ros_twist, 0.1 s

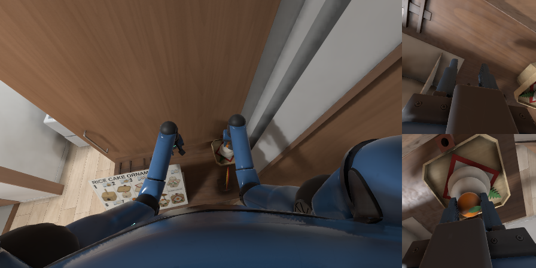R 478 -242 172, 0 0 -100, -22 -98 0, 40. L 480 70 182, 0 0 -100, 30 -95 0, 40. Base. Camera 99 -12 956, 52 -8 -85, -16 -99 0

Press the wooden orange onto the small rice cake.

right_twist: {linear: {x: 0.003, y: 0.001, z: 0.000}, angular: {x: 0.02, y: -0.02, z: 0.00}}
right_gripper: {position: 0.030}
left_twist: {linear: {x: 0.000, y: 0.000, z: 0.000}, angular: {x: 0.00, y: 0.00, z: 0.00}}
left_gripper: {position: 0.040}
cmd_vel: {linear: {x: 0.000, y: 0.000}, angular: {z: 0.00}}
